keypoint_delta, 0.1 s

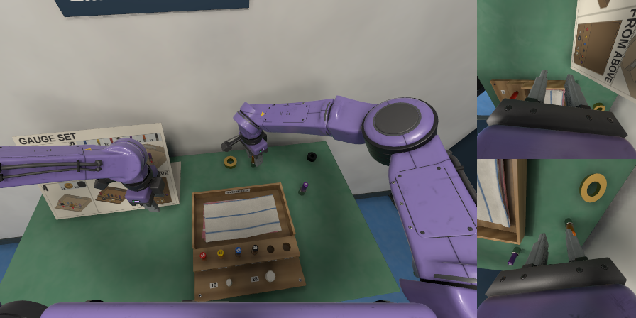R 59 605 445, 13 99 7, -55 1 84, 36. L -240 563 257, 0 100 0, 4 0 100, 36. Base. Head 0 54. Camera 710, 0 81 59, 100 0 0

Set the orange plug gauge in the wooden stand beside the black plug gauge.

R501512532504500508498499504 L500500500 B500500500
